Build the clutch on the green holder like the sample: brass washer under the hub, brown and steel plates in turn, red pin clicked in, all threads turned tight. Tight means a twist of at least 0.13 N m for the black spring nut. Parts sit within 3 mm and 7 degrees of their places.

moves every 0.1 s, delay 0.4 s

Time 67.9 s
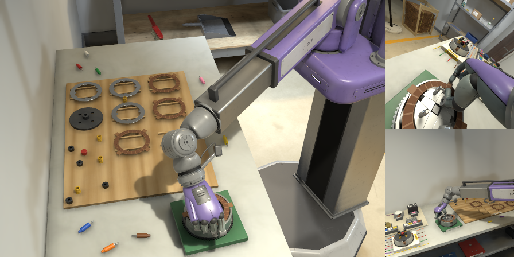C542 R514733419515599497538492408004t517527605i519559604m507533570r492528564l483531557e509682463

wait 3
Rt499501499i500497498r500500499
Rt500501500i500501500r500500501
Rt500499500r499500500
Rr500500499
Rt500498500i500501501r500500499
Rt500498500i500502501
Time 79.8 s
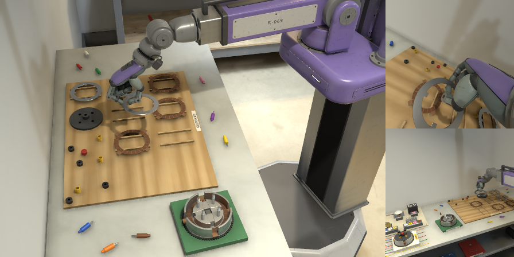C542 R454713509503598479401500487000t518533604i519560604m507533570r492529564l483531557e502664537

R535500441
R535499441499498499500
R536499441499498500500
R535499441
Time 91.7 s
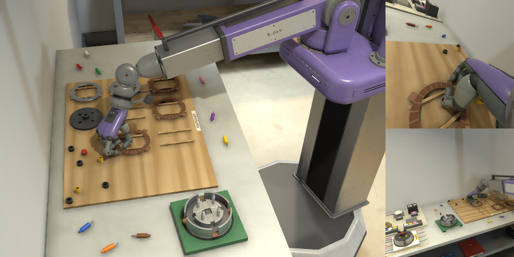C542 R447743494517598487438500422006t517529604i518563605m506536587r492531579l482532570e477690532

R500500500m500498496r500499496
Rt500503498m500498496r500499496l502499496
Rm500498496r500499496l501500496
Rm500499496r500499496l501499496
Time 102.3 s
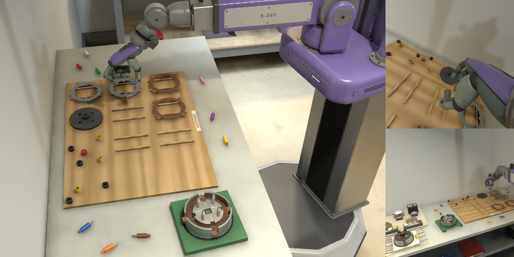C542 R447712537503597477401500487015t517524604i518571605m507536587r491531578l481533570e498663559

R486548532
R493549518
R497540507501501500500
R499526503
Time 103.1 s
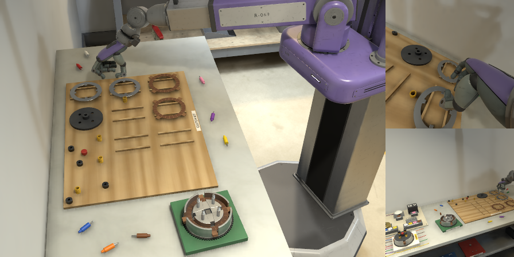C542 R431734571502597477401500489015t517524604i518571605m507536587r491531578l481533570e482681586

hold
hold
hold
hold
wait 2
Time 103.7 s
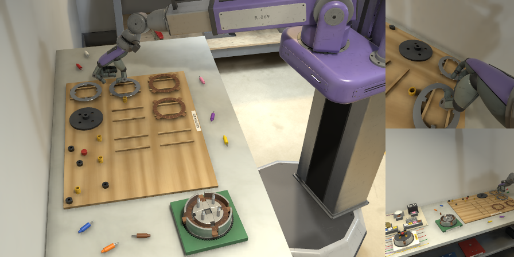C542 R431737571502598478401500490015t517524604i518571605m507536587r491531578l481533570e482684585

R501500500
R501500499
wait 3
R501501500
R501503500
R501505500
R501505500
R501505500501500500500
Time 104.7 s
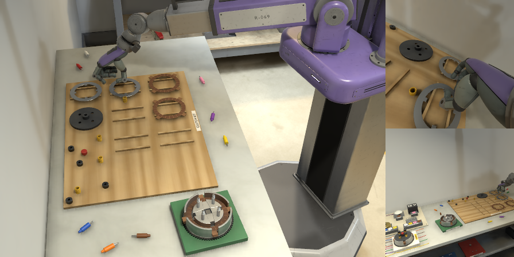C542 R431737571502598478401500490015t517524604i518571605m507536587r491531578l481533570e482684585

R500505500
R500506500
R500506500
R501506500
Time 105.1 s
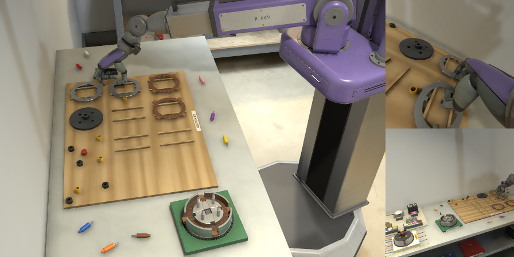C542 R431739571502598478401500490015t517524604i518571605m507536587r491531578l481533570e482686585

R501505500
R501505500
R501505500
hold
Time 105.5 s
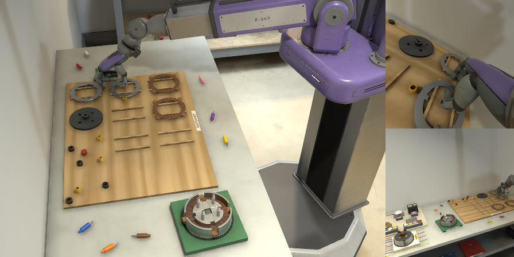C542 R431742571502598479401500490015t517524604i518571605m507536587r491531578l481533570e482688585

hold
hold
Rt500502500i500498500
Rt500505500i500495500
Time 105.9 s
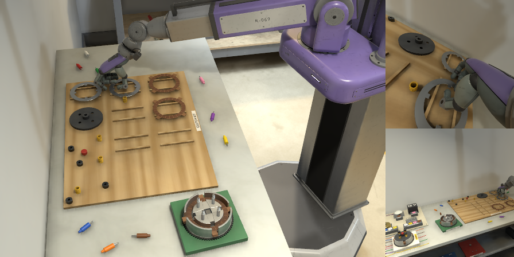C542 R431744571502598479401500490015t517524604i518571605m507536587r491531578l481533570e482690585

hold
Ri500495499
Rt500502500i500495499
Ri501495499
Rt500502500i500495499
Rt500503500i500496499
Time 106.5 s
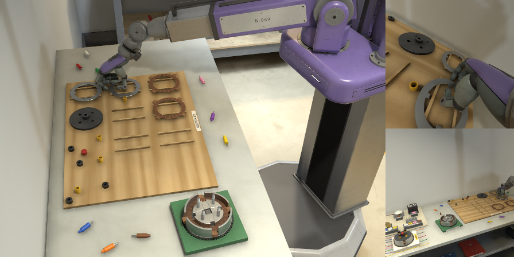C542 R431744571502598479401500490009t517528604i518567605m507536587r491531578l481533570e482690585

Rt501500500i500499500
Rt501502499i501498499m500500498r500500498l501500499
Rt501504498i501496498m500498496r500499496l502499496
Rt500504498m500498496
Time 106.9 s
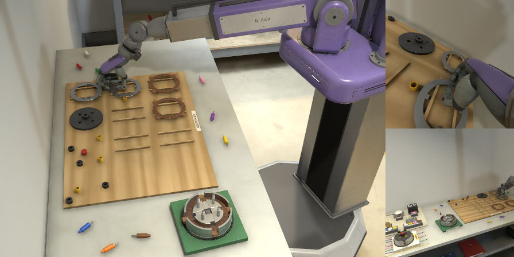C542 R431744571502598479401500490004t517530604i518562604m507536587r491531578l481533570e482690585

Ri500495498m500498496r500499496l502499496
R500500500t499503499m500498496r500499496l501499496
Rm500498496r500499496l501499496
Rt500503498m500499496r500499496l501500497
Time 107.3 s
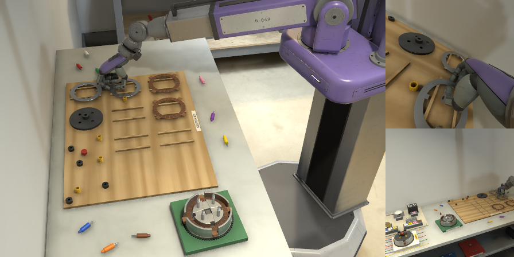C542 R431744571502598479401500490001t518532604i519561604m507535584r491531576l482532568e482690585

Rm500499496r500499496l501500498
hold
Rm500500497r500500497
hold
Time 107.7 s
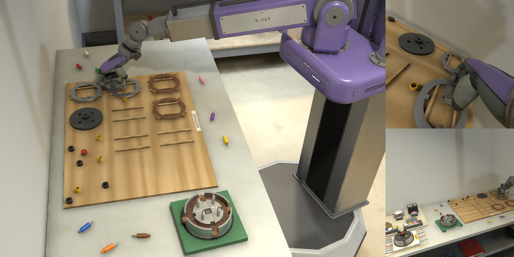C542 R431744571502598479401500490000t518533604i519560603m507533580r492530572l483531563e482690585

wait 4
R500499500
R500496500
R500492500
R500488500
R501483500
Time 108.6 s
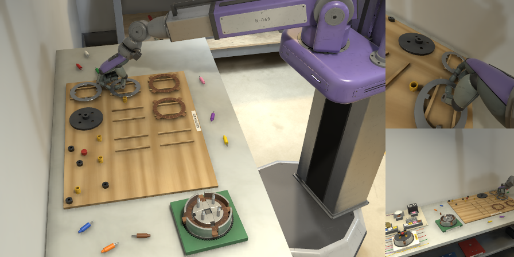C542 R431744571502598479401500490000t518533604i519560603m507533575r492529569l483531560e482690585

R501477499
R502468497
R504460493500499500500
R509453484
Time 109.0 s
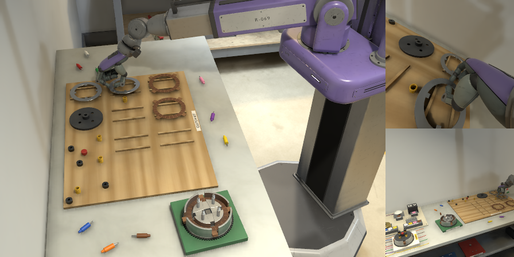C542 R431741571502598479401500490000t518533604i519560604m507533575r492529569l483531560e482688585

R514451473
R521459459500499500500
R526471448
R530485440499498500500
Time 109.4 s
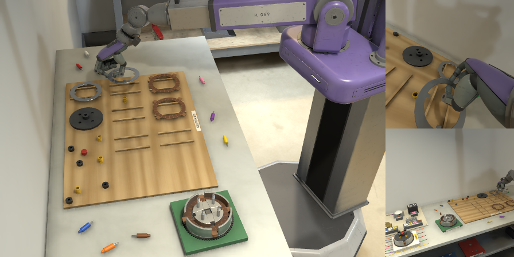C542 R432728569502598479401500489000t518533604i519560604m507533575r492529569l483531560e483678584

R531493438
R531499437
R531500437500498499500
R532500436
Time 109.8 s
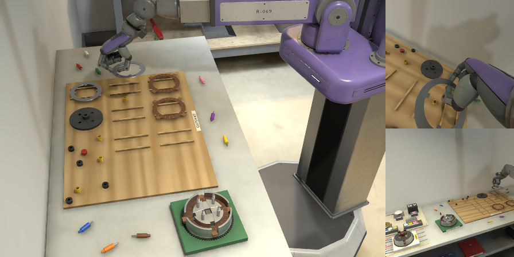C542 R440714552502598480401500488000t518533604i519560604m507533575r492529569l483531560e490665571

R532499437499498500500
R532499437
R531499437499498500500
R531499437
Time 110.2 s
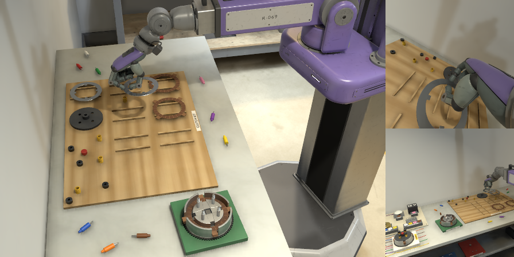C542 R452713527503598480401500486000t518533604i519560604m507533575r492529569l483531560e501664552

R531499437
R531499438499498499500
R532499437
R531499437
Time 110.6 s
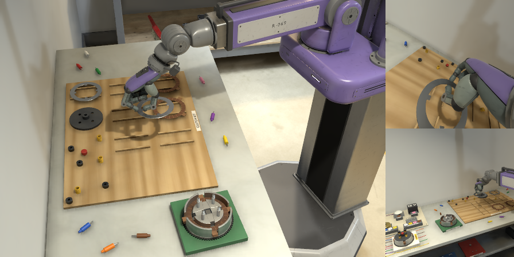C542 R465713502503598479401500484000t518533604i519560604m507533575r492529569l483531560e512664533

R531499437499498500500
R531499438
R532499438
R530500439500499499500
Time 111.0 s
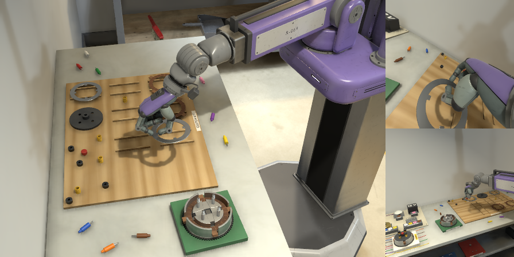C542 R477713477504598479402500482000t518533604i519560604m507533575r492529569l483531560e521664513

R529502442
R525507449499499500500
R522512459499499500500
R514516474
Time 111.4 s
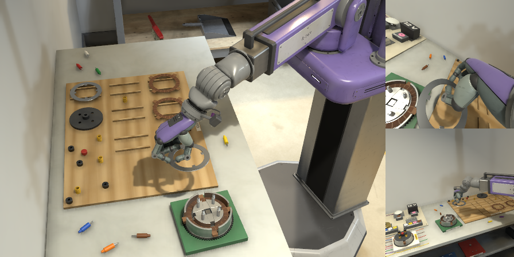C542 R489713452504598479402499481000t518533604i519560604m507533575r492529569l483531560e530664492

R507518487
R502513496
R501506499
hold
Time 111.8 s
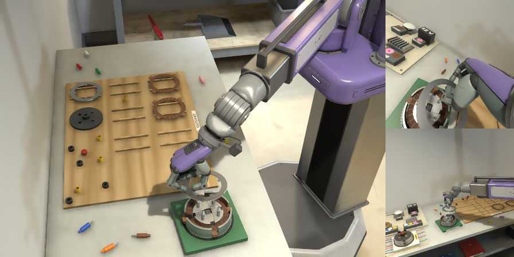C542 R499717432504598479402500480000t519533604i519560604m507533575r492529569l483531560e537666474

hold
hold
hold
hold
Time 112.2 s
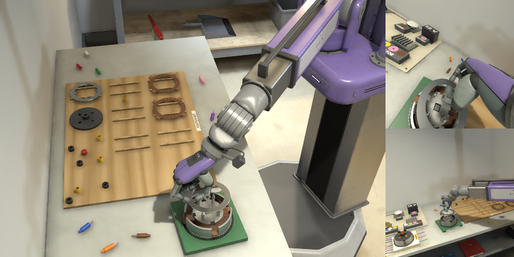C542 R500722430504598479402500480000t519533604i519560604m507533575r492529569l483531560e538671470

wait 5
R500499502
hold
hold
hold
R500500502502502501500
R500501502504505503500
R501501501505506504500
R501502501505506504500
R501506501504504502500
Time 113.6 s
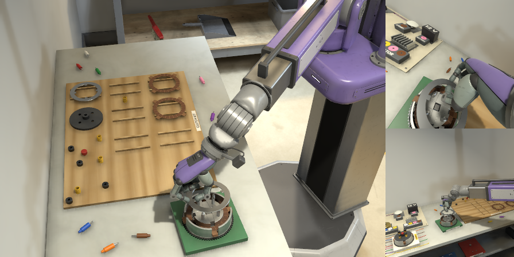C542 R500722430504598479402500480000t519533604i519560604m507533575r492529569l483531560e538671471

R500511501502502501500
R500514501
R500514501
R500515501
